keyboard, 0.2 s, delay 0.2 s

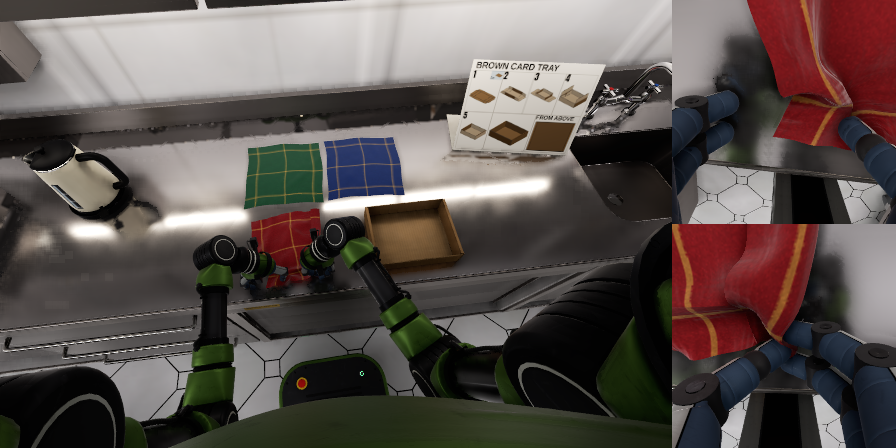R -49 850 306, 0 100 0, 97 0 25, 0, tips 0 -3 144, 12 7 145, -12 3 146. L -202 856 285, 0 100 1, 98 0 18, 69, tips 0 46 146, 12 -38 147, -12 -42 147. Base. Camera 873, 0 88 48, 100 0 0

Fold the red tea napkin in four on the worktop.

L> a3 x12 thumb 0 -2 0 middle 0 1 0
